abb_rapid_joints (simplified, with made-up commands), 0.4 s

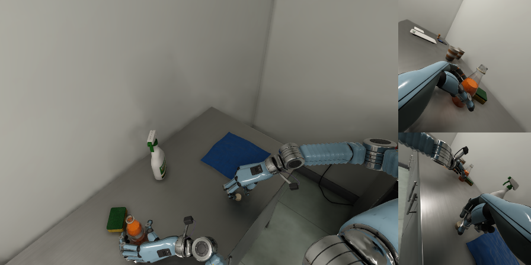R joints 62 24 -66 98 59 -46 1, 421 202 38, 0 0 -100, 17 99 0, 32, tips 16 65 127, 25 115 127, 7 114 127, -9 63 70, -21 61 62. L joints -13 18 23 111 -41 -51 142, 377 593 56, 91 23 -33, 24 -97 0, 73, tips 16 -45 128, 25 -134 127, 6 -134 127, -11 -135 122, -28 -137 107. Torso joints 371. Camera -21 458 873, 69 -16 -71, -26 -96 -3
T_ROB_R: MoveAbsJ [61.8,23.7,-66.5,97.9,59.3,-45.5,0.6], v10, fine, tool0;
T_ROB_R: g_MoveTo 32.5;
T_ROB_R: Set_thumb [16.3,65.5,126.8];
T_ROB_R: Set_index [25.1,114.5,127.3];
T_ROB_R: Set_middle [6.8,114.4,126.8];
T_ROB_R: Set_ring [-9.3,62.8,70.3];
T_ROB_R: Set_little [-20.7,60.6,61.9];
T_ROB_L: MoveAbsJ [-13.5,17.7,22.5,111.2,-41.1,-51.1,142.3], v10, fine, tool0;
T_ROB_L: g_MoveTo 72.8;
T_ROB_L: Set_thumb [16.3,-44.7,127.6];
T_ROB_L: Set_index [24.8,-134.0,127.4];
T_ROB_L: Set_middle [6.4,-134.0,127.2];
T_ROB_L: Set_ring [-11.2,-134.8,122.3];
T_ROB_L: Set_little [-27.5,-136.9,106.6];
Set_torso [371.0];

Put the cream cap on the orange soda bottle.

T_ROB_R: MoveAbsJ [60.9,23.4,-67.1,96.9,58.9,-44.5,-0.2], v30, fine, tool0;
T_ROB_R: g_MoveTo 38.4;
T_ROB_R: Set_thumb [16.3,61.5,126.9];
T_ROB_R: Set_index [25.5,116.5,127.2];
T_ROB_R: Set_middle [6.8,116.4,127.1];
T_ROB_R: Set_ring [-9.6,63.5,71.5];
T_ROB_R: Set_little [-19.9,60.7,63.1];
T_ROB_L: MoveAbsJ [-11.3,18.2,22.6,109.6,-40.9,-51.6,141.5], v40, fine, tool0;
T_ROB_L: g_MoveTo 60.8;
T_ROB_L: Set_thumb [16.5,-51.4,127.8];
T_ROB_L: Set_index [24.7,-128.0,127.4];
T_ROB_L: Set_middle [6.3,-129.0,127.2];
T_ROB_L: Set_ring [-11.2,-128.7,122.3];
T_ROB_L: Set_little [-27.5,-131.7,106.6];
